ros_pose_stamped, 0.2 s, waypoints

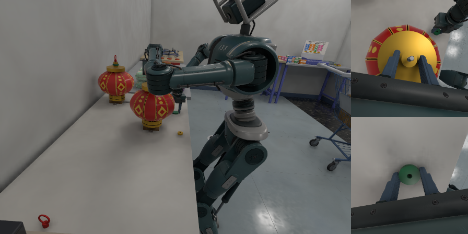R 278 -362 772, 1 0 -100, -97 -25 -1, 41. L 413 -136 1027, 6 -57 -82, -100 -10 0, 39. Base. Camera 313 933 1319, -3 -91 -41, -100 -1 8
right_pose: {position: {x: 0.2784, y: -0.3621, z: 0.7722}, orientation: {x: -0.792, y: 0.611, z: -0.004, w: 0.001}}
right_gripper: {position: 0.0407}
left_pose: {position: {x: 0.4128, y: -0.1360, z: 1.0271}, orientation: {x: 0.707, y: -0.640, z: 0.223, w: 0.201}}
left_gripper: {position: 0.0388}
base: {forward: 0.0000, left: 0.0000, turn_left: 0.000}

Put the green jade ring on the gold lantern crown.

right_pose: {position: {x: 0.2785, y: -0.3618, z: 0.7724}, orientation: {x: -0.791, y: 0.611, z: -0.004, w: 0.001}}
right_gripper: {position: 0.0276}
left_pose: {position: {x: 0.4130, y: -0.1362, z: 1.0267}, orientation: {x: 0.707, y: -0.641, z: 0.222, w: 0.201}}
left_gripper: {position: 0.0482}
